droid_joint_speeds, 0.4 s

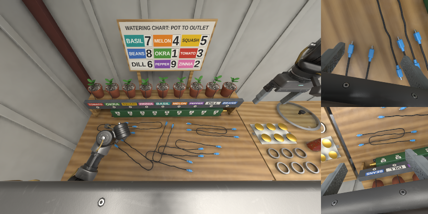R joints -24 132 17 115 -61 28 137, 426 -468 441, 0 0 -100, 0 100 0, 110. L joints 4 15 -18 112 -44 -108 -62, 423 283 88, 26 41 -87, 84 -54 0, 106. Torso joints 914. Base. Head 0 52. Camera 125 0 783, 62 0 -79, 0 -100 0

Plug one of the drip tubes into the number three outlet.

[0.00, 0.00, 0.00, 0.00, 0.00, 0.00, 0.00, 0.00, 0.01, 0.04, -0.06, -0.06, -0.01, 0.05, 0.09, 0.60, 0.000, 0.000, 0.000, 0.000, 0.00, 0.00]
